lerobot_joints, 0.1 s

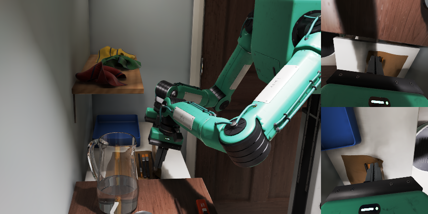R joints 17 22 -36 108 19 -97 -50, 521 -157 67, 24 0 -97, -97 0 -24, 2. L joints 50 28 -81 104 40 -84 -15, 522 70 67, 24 0 -97, 97 0 24, 2. Torso joints 728. Base. Camera 639 1175 618, -10 -95 -30, -99 10 2
{"right_j1.pos": 17.1, "right_j2.pos": 21.9, "right_j3.pos": -36.1, "right_j4.pos": 108.5, "right_j5.pos": 19.4, "right_j6.pos": -97.5, "right_j7.pos": -50.3, "right_grip.pos": 2, "left_j1.pos": 50.1, "left_j2.pos": 28.0, "left_j3.pos": -81.2, "left_j4.pos": 103.9, "left_j5.pos": 39.8, "left_j6.pos": -83.8, "left_j7.pos": -14.9, "left_grip.pos": 2, "t1.pos": 727.7, "forward.pos": 0.0, "left.pos": 0.0, "turn_left.pos": 0.0}

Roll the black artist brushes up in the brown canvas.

{"right_j1.pos": 16.3, "right_j2.pos": 22.2, "right_j3.pos": -36.4, "right_j4.pos": 109.8, "right_j5.pos": 18.6, "right_j6.pos": -97.0, "right_j7.pos": -49.7, "right_grip.pos": 3, "left_j1.pos": 49.8, "left_j2.pos": 28.3, "left_j3.pos": -81.5, "left_j4.pos": 105.2, "left_j5.pos": 38.6, "left_j6.pos": -84.1, "left_j7.pos": -13.9, "left_grip.pos": 3, "t1.pos": 727.7, "forward.pos": 0.0, "left.pos": -0.1, "turn_left.pos": 0.0}
